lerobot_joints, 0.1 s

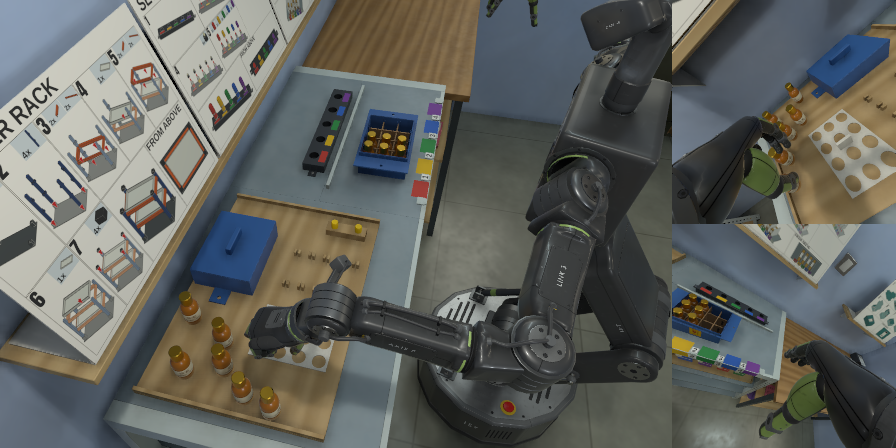R joints 47 99 -1 124 103 -93 34, 313 -371 1168, 0 0 -100, 100 0 0, 96, tips 15 -12 123, 21 106 124, 4 106 125, -13 107 122, -28 104 102. L joints 119 98 -109 82 89 -62 -6, 401 636 976, 0 -1 -100, -98 -18 0, 37, tips 15 -21 124, 24 -72 125, 6 -73 125, -10 -40 66, -21 -39 59. Torso joints 388. Base. Camera 112 956 1778, 32 -58 -75, -88 -48 0
{"right_j1.pos": 47.5, "right_j2.pos": 99.2, "right_j3.pos": -1.1, "right_j4.pos": 124.1, "right_j5.pos": 102.9, "right_j6.pos": -92.7, "right_j7.pos": 33.5, "right_grip.pos": 100, "right_thumb_x.pos": 14.9, "right_thumb_y.pos": -12.0, "right_thumb_z.pos": 123.1, "right_index_x.pos": 21.1, "right_index_y.pos": 105.6, "right_index_z.pos": 124.2, "right_middle_x.pos": 4.0, "right_middle_y.pos": 106.3, "right_middle_z.pos": 125.3, "right_ring_x.pos": -12.5, "right_ring_y.pos": 106.7, "right_ring_z.pos": 121.6, "right_little_x.pos": -28.1, "right_little_y.pos": 104.4, "right_little_z.pos": 102.2, "left_j1.pos": 118.8, "left_j2.pos": 97.7, "left_j3.pos": -109.3, "left_j4.pos": 81.9, "left_j5.pos": 89.0, "left_j6.pos": -62.1, "left_j7.pos": -6.1, "left_grip.pos": 38, "left_thumb_x.pos": 15.1, "left_thumb_y.pos": -21.0, "left_thumb_z.pos": 124.3, "left_index_x.pos": 24.2, "left_index_y.pos": -72.5, "left_index_z.pos": 125.2, "left_middle_x.pos": 5.8, "left_middle_y.pos": -72.7, "left_middle_z.pos": 125.3, "left_ring_x.pos": -9.9, "left_ring_y.pos": -40.2, "left_ring_z.pos": 65.7, "left_little_x.pos": -21.0, "left_little_y.pos": -39.3, "left_little_z.pos": 59.4, "t1.pos": 388.4, "forward.pos": 0.0, "left.pos": 0.0, "turn_left.pos": 0.0}

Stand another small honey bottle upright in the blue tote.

{"right_j1.pos": 47.4, "right_j2.pos": 99.3, "right_j3.pos": -1.0, "right_j4.pos": 124.1, "right_j5.pos": 102.9, "right_j6.pos": -92.7, "right_j7.pos": 33.5, "right_grip.pos": 100, "right_thumb_x.pos": 14.9, "right_thumb_y.pos": -12.0, "right_thumb_z.pos": 123.1, "right_index_x.pos": 21.1, "right_index_y.pos": 105.6, "right_index_z.pos": 124.3, "right_middle_x.pos": 3.9, "right_middle_y.pos": 106.3, "right_middle_z.pos": 125.3, "right_ring_x.pos": -12.6, "right_ring_y.pos": 106.7, "right_ring_z.pos": 121.6, "right_little_x.pos": -28.2, "right_little_y.pos": 104.3, "right_little_z.pos": 102.2, "left_j1.pos": 117.3, "left_j2.pos": 96.3, "left_j3.pos": -109.3, "left_j4.pos": 71.5, "left_j5.pos": 93.0, "left_j6.pos": -60.3, "left_j7.pos": -13.1, "left_grip.pos": 39, "left_thumb_x.pos": 15.2, "left_thumb_y.pos": -21.4, "left_thumb_z.pos": 124.3, "left_index_x.pos": 24.2, "left_index_y.pos": -72.5, "left_index_z.pos": 125.2, "left_middle_x.pos": 5.8, "left_middle_y.pos": -73.3, "left_middle_z.pos": 125.4, "left_ring_x.pos": -9.9, "left_ring_y.pos": -40.3, "left_ring_z.pos": 65.6, "left_little_x.pos": -21.1, "left_little_y.pos": -39.3, "left_little_z.pos": 59.2, "t1.pos": 388.4, "forward.pos": 0.0, "left.pos": 0.0, "turn_left.pos": 0.0}
